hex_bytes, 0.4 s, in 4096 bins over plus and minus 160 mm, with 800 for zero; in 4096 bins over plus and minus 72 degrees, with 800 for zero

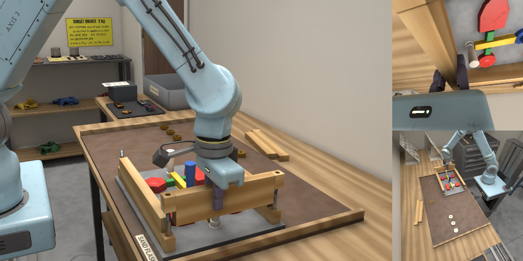R 31 341 632, 0 100 1, -41 -1 91, 19. Base. Camera 445, 0 32 95, 100 -1 0

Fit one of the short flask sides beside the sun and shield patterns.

8007FE869800800800FFF800800800
